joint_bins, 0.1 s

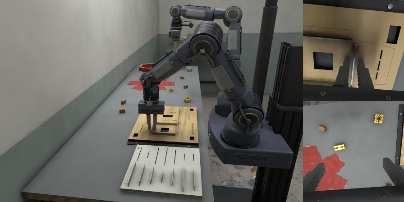R joints -14 1 -19 79 -20 97 -8, 373 -362 276, 0 0 -100, 0 100 0, 110. L joints -1 31 14 104 -33 55 -55, 446 149 14, 0 0 -100, 100 1 0, 14. Torso joints 458. Base. Camera 282 1065 512, 16 -91 -37, -99 -17 -3

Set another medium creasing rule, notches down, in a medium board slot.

128 128 128 128 128 128 128 255 128 126 129 127 129 131 127 33 128 128 128 128
